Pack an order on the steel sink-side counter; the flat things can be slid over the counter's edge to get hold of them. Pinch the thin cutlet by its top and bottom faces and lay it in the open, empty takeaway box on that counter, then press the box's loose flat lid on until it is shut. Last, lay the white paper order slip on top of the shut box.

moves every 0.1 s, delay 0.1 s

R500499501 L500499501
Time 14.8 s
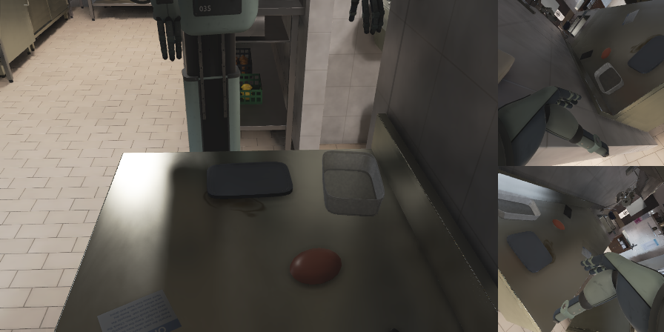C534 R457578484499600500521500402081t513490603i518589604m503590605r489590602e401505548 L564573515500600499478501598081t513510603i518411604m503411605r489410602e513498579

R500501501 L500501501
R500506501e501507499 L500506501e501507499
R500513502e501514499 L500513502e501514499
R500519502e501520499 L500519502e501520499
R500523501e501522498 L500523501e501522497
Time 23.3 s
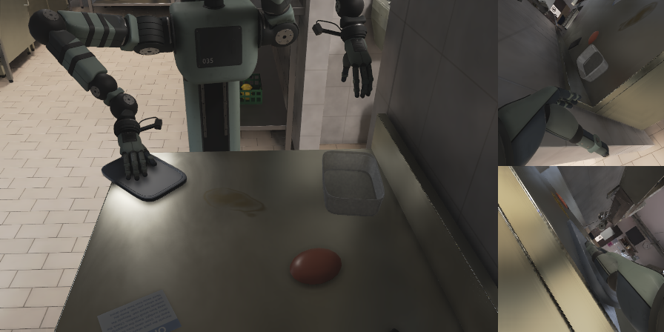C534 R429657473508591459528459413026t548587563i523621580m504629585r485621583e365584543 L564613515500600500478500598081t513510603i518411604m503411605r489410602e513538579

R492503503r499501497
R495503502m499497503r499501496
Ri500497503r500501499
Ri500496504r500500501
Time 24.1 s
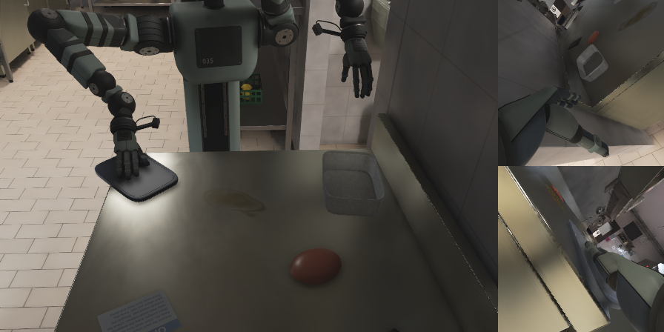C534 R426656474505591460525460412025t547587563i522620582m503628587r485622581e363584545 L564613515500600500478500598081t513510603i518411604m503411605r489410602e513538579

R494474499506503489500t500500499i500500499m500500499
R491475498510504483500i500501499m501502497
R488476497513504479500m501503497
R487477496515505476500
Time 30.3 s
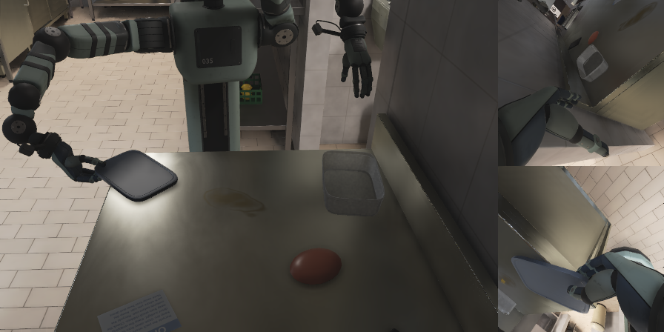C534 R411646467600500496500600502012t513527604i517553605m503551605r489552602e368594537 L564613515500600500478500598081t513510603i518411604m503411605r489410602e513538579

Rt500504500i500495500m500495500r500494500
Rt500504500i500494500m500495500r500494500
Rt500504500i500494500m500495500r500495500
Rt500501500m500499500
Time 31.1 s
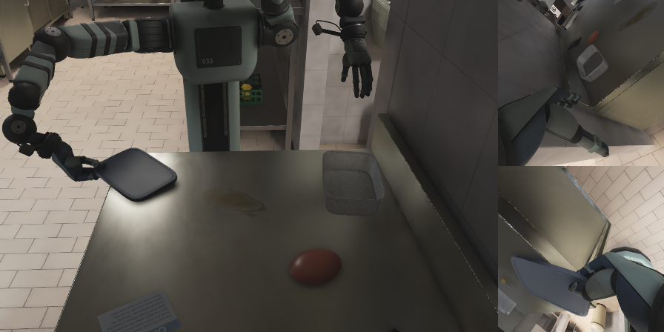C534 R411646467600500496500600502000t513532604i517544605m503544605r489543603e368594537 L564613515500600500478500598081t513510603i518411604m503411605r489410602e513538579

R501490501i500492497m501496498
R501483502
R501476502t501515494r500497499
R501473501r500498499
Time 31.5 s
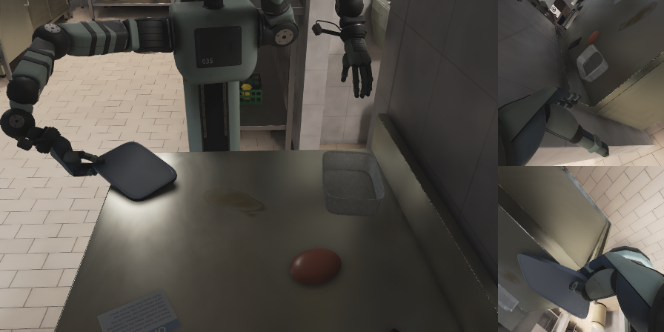C534 R411641466600500496500600502000t513533604i518545605m504544604r490542602e368592538 L564613515500600500478500598081t513510603i518411604m503411605r489410602e513538579

R501476501
R501485501
hold
hold
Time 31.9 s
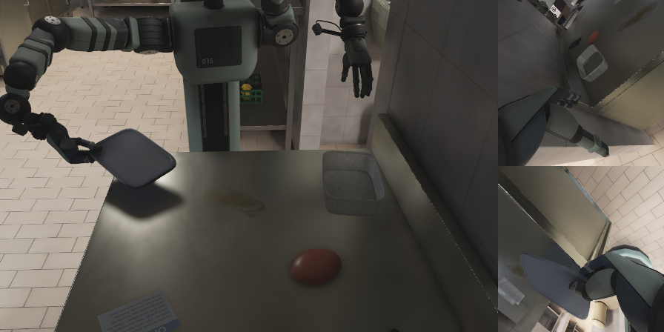C534 R411633466600500496500600502000t514533604i518545605m504544604r489542602e368588538 L564613515500600500478500598081t513510603i518411604m503411605r489410602e513538579

hold
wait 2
R502498503
hold
hold
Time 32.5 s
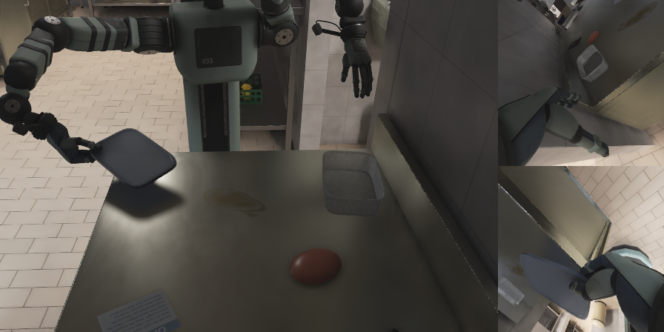C534 R411633467600500496500600502000t514533604i518545605m504544604r489542602e368587539 L564613515500600500478500598081t513510603i518411604m503411605r489410602e513538579

hold
R521500495499504502500
R541499490497509503500
R551498488496511503500
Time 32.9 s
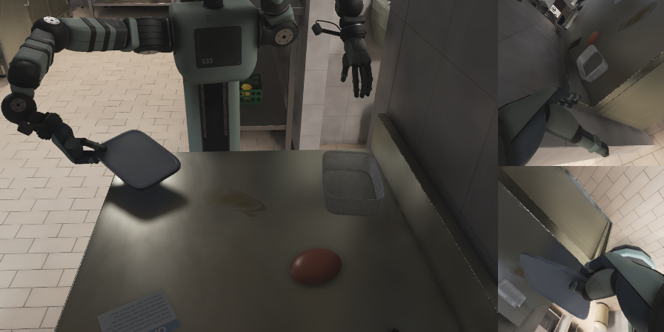C534 R417633465600502492498600501000t514533604i518545605m504544604r489542602e368588539 L564613515500600500478500598081t513510603i518411604m503411605r489410602e513538579

R550497488496511503500
R551498487496511503500
R550498487496511503500e514504486
R550498487496512503500
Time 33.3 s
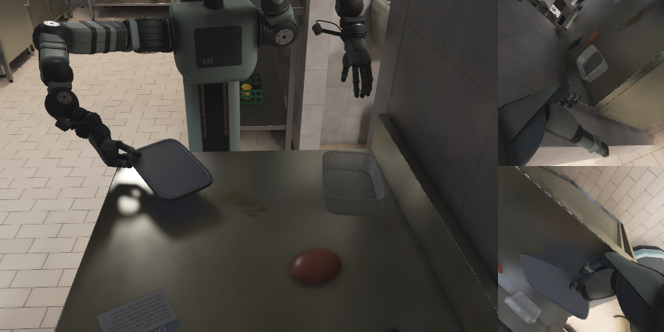C534 R437633458597506477493600496000t514533604i518545605m504544604r489542602e368590537 L564613515500600500478500598081t513510603i518411604m503411605r489410602e513538579

R550498488496512504500
R551498488496512504500
R551498488496512504500
R550498488496511503500
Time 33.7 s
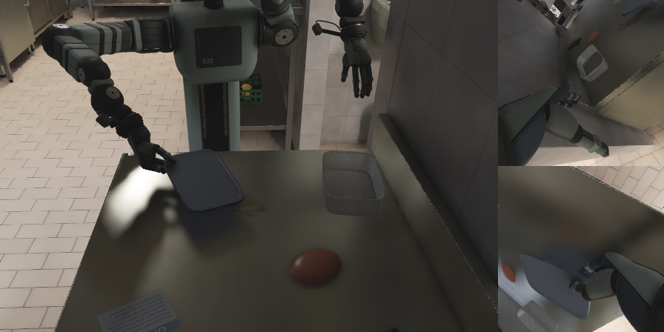C534 R458633452591509460486599492000t514533604i518545605m504544604r489542602e377590530 L564613515500600500478500598081t513510603i518411604m503411605r489410602e513538579

R549499488496511503500
R548500488496511503500
R547500488496511504500
R547500489497510503500
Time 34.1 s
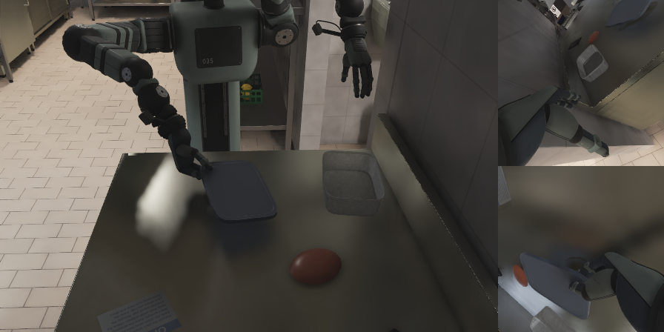C534 R478633445583511446480597489000t514533604i518545605m504544604r489542602e394588522 L564613515500600500478500598081t513510603i518411604m503411605r489410602e513538579

R545500490497510503500
R544501490497509503500
R540501490497508503500
R525501494498505502500t499515494
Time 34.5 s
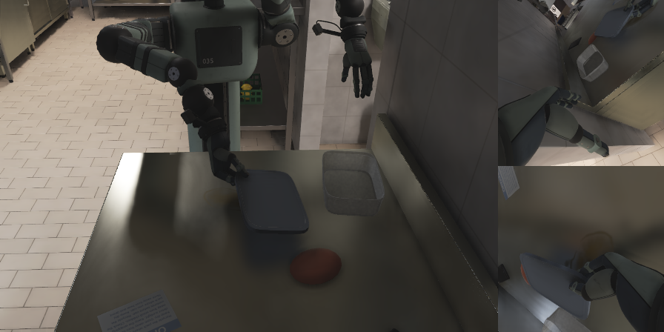C534 R497633440575512435474596488000t514533604i518545605m504544604r489542602e416587517 L564613515500600500478501598081t513510603i518411604m503411605r489410602e513538580

hold
R498499501
hold
hold
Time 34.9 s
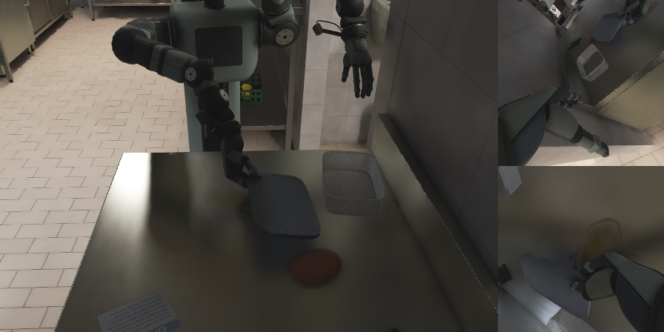C534 R501633438573512432472595488000t513533604i518545605m504544604r489542602e425587517 L564613515500600500478500598081t513510603i518411604m503411605r489410602e513538580

hold
hold
R499499501
R498499501
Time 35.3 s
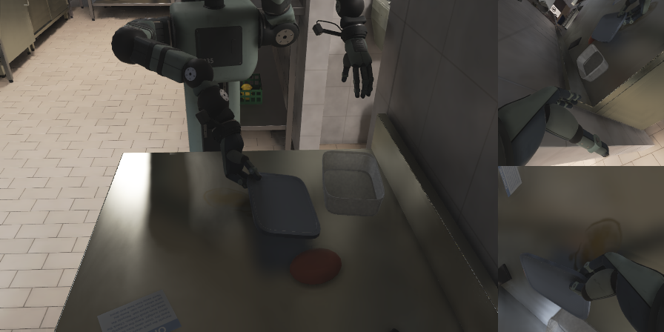C534 R501633438573512432472595488000t513533604i518545605m504544604r489542602e425587517 L565613515500600500478500598081t513510603i518411604m503411605r489410602e513538580

hold
hold
hold
R509501489499501500500
R517503477498501500500
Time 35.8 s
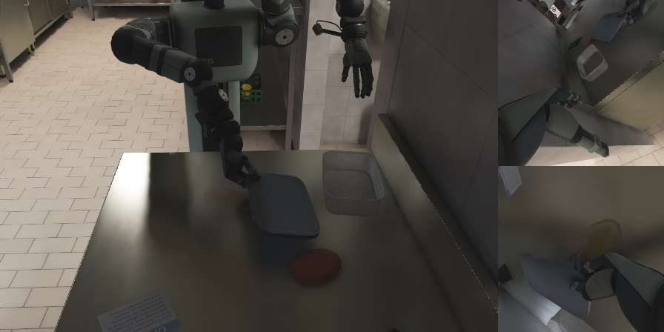C534 R500633438573512432472595488000t513533604i518545605m504544604r489542602e424587517 L564613515500600500478500598081t513510603i518411604m503411605r489410602e513538580

R520505474498501500500
R517504477498501500500
R513504483498500501500
R508501489498500501500e545523516
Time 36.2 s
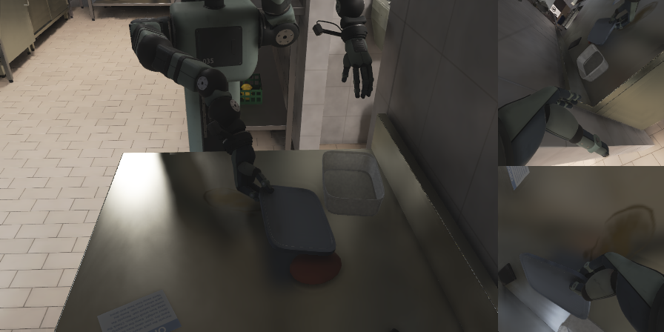C534 R508635428572511431472595486000t513533604i518545605m504544604r489542602e442594519 L565613515500600500478500598081t513510603i518411604m503411605r489410602e513538579

R504498493498501499500e532521514
R503496495498501499500e519519509
R503500499500500500500e508515505
R500505504503500502500e501506501
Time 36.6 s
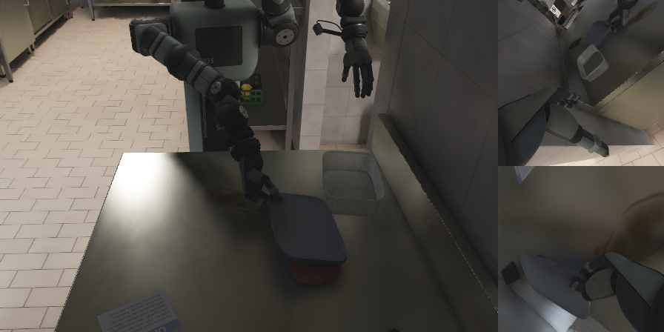C534 R511636423572509431472595484000t513533604i518545605m504544604r489542602e456602525 L565613515500600499478501598081t513510603i518411604m503411605r489410602e513538580

R495507507504500503500
R493505509505501504500
R491502510505502503500e494485498
R491500513503505502500e487473495
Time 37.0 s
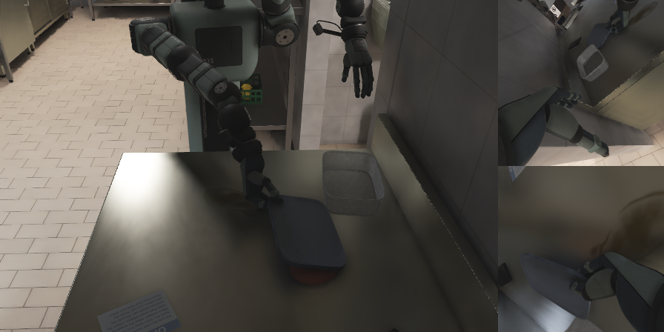C534 R511638424571516431468594489000t513533604i518545605m504544604r489542602e456602525 L565613515500600500478500598081t513510603i518411604m503411605r489410602e513538580

R489499516501508501500
R489499519500510500500
R488499521500511500500
R488500521500511500500
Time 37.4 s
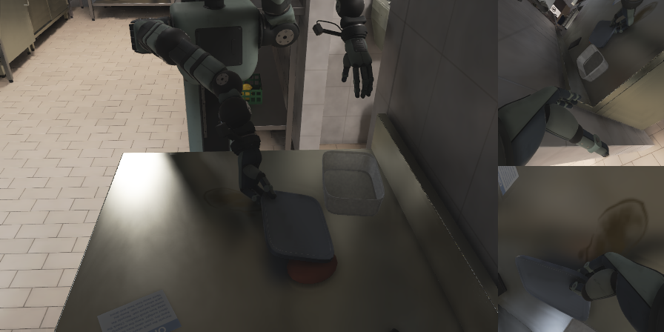C534 R507638430563519425466594495000t513533604i518545605m504544604r489542602e449589523 L565613515500600500478500598081t513510603i518411604m503411605r489410602e513538580

R489500519501511500500
R491500514501509501500
R494499509500506501500
hold
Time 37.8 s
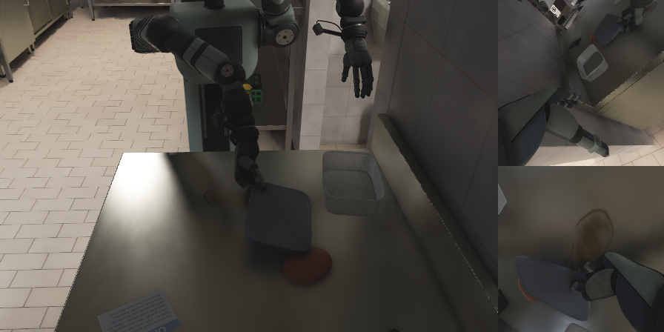C534 R503638437551519416465594500000t513533604i518545605m504544604r489542602e446582524 L565613515500600500478500598081t513510603i518411604m503411605r489410602e513538580

hold
hold
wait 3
R498500501
hold
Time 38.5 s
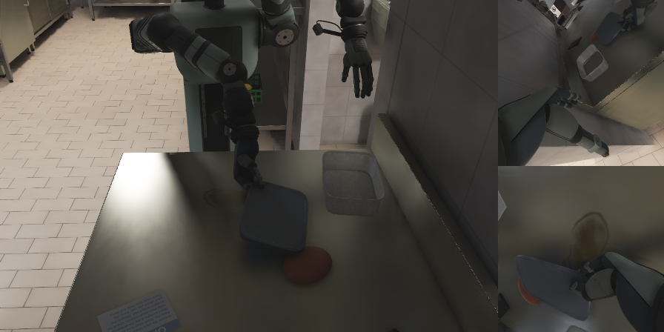C534 R502638438550519415465594500000t513533604i518545605m504544604r489542602e446581524 L565613515500600500478500598081t513510603i518411604m503411605r489410602e513538580

hold
Rm500496498r501497499
hold
R499497500500499498500t499513495i499493497
R500489497499495494500t499511496i499494498m500497499
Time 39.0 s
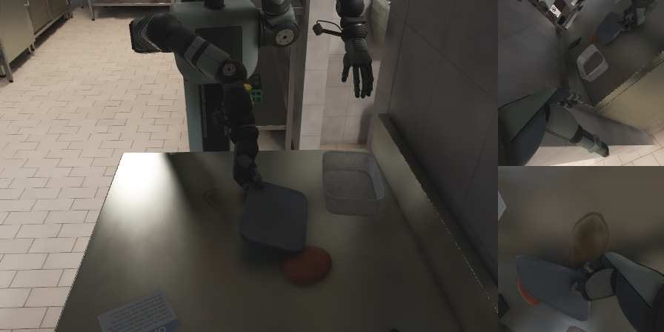C534 R502638438550519415465594500000t513533604i518545605m504543604r490542602e446581524 L565613515500600500478500598081t513510603i518411604m503411605r489410602e513538580

R501484491497492491500t499510497i500495498r500498499
R503487485497492491500t498509497m499498499
R506492480498493492500r500499500
R508495479498493493500t498509497
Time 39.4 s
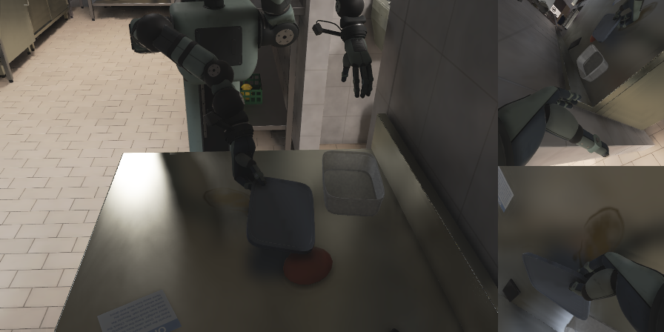C534 R503633433560510420477597495000t513532604i518545605m503543604r490541602e440581522 L564613515500600500478501598081t513510603i518411604m503411605r489410602e513538580

R507496483498494494500t499508497i499496498m500499499
R502497491
Ri499496499
hold
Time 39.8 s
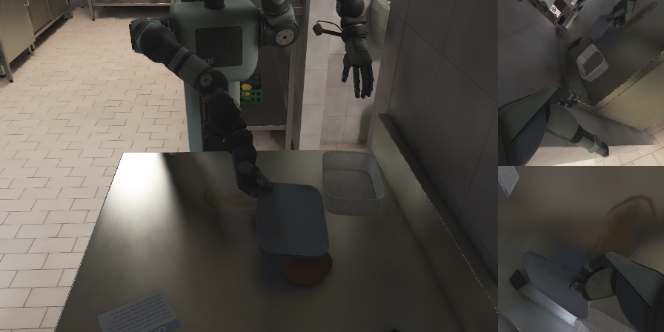C534 R506632426565504424483598492000t513533604i517545605m503544604r490541602e441588520 L565613515500600500478500598081t513510603i518411604m503411605r489410602e513538580

hold
Rt498507498i500495498
R499500501t498506498i500496499
R502501494499500499500t498505498i500497499m500499500
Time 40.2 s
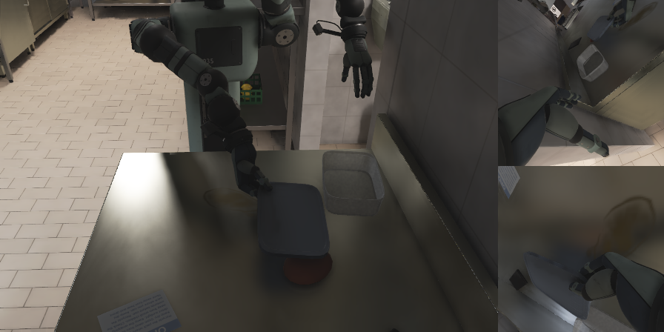C534 R506632426565504424483598491000t513532604i517545605m503544604r490541602e441587520 L565613515500600500478500598081t513510603i518411604m503411605r489410602e513538580

R506503486i500498499
R504507482499501498500t498504499e533541509
R505503488m501500500e533544511
R505497497499500499500e522531509
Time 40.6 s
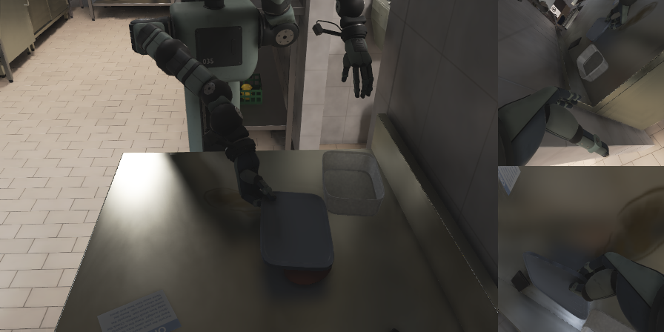C534 R508635420564503423485598491000t512532604i517545605m503544605r490541602e449597522 L565613515500600500478500598081t513510603i518411604m503411605r489410602e513538580

R504494503t499504499e510515505
hold
R497498502499500500500
Rt499503499
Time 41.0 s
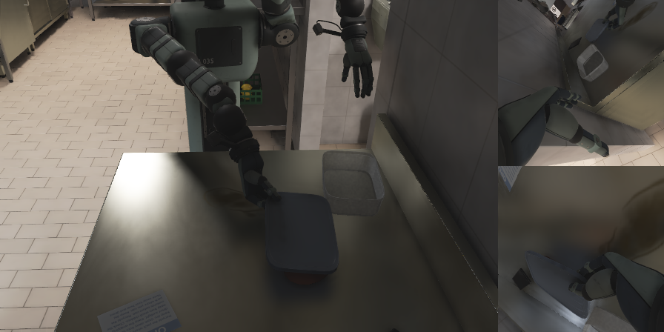C534 R510633420565502424485598490001t513532605i518545605m504544605r490541602e455605524 L565613516500600499478501598081t513510603i518411604m503411605r489410602e513538580

R497499502r500499500
hold
hold
hold
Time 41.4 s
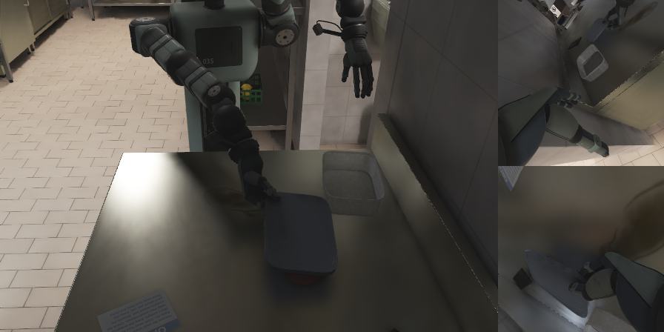C534 R509633419565502424485598490001t513531605i518545605m504544605r489541603e455605524 L565613515500600500478500598081t513510603i518411604m503411605r489410602e513538580

Ri500498500
R498501503500500499500i500499500
R499505502499500496500t499503499e494499498
R500508502499500495500t499502499e492499497
R501507502499500496500
